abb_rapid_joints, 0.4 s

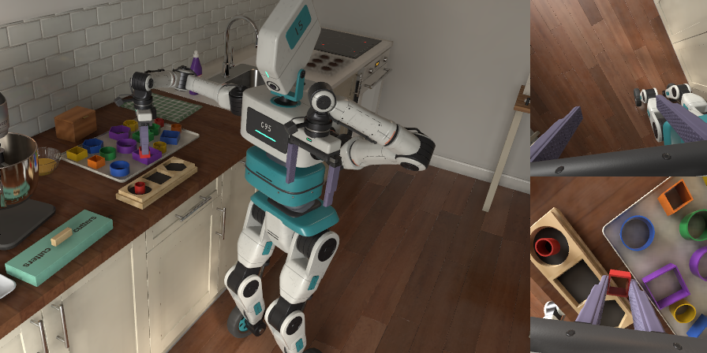R joints 78 83 -63 115 95 -105 56, 363 -410 110, 0 0 -100, -40 -92 0, 35. L joints 163 65 -124 105 -54 115 -141, 320 361 311, 0 0 -100, 0 -100 0, 128. Torso joints 379. Base. Camera 1234 1130 1017, -61 -62 -50, -74 66 8
T_ROB_R: MoveAbsJ [78.1,82.8,-62.6,114.6,95.2,-104.8,55.9], vmax, fine, tool0;
T_ROB_R: g_MoveTo 34.8;
T_ROB_L: MoveAbsJ [163.1,65.0,-124.4,104.8,-54.0,115.4,-141.0], vmax, fine, tool0;
T_ROB_L: g_MoveTo 128.0;
Set_torso [378.8];
Set_base [0.0,0.0,0.0];

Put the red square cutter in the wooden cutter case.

T_ROB_R: MoveAbsJ [81.0,79.6,-65.3,117.8,96.0,-104.9,79.3], vmax, fine, tool0;
T_ROB_R: g_MoveTo 26.0;
T_ROB_L: MoveAbsJ [163.1,65.1,-124.5,104.9,-54.0,115.4,-141.0], vmax, fine, tool0;
